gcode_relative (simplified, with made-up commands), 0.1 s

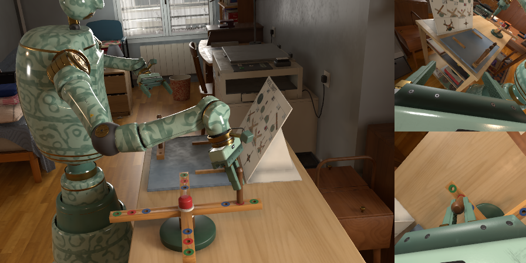R 526 -579 930, 27 -17 -95, -55 -83 0, 16. L 355 307 947, 41 -78 -47, -85 -51 11, 110. Base. Camera 320 -1533 1486, 10 92 -38, 99 -13 -6

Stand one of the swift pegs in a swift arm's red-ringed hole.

T1 G91 G1 X-0.6 Y0.6 Z-0.5 A0.0 B0.0 C0.0 S0.0
